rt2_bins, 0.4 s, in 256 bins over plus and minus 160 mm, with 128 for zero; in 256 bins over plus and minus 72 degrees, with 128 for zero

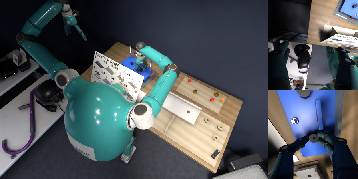R 501 9 909, 1 0 -100, 92 -39 1, 21, tips 0 -19 145, 12 19 146, -12 19 146. L 332 410 1216, -1 -1 -100, 0 -100 1, 126, tips 0 75 145, 12 -74 147, -12 -74 147. Base. Camera -220 -358 1876, 46 28 -84, 48 -88 -3

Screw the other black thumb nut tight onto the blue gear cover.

0 129 128 128 128 128 66 251 128 141 122 128 117 124 128 117 124 128 128 128 128 128 128 0 128 128 128 128 128 128 128 128 128 128 128 128
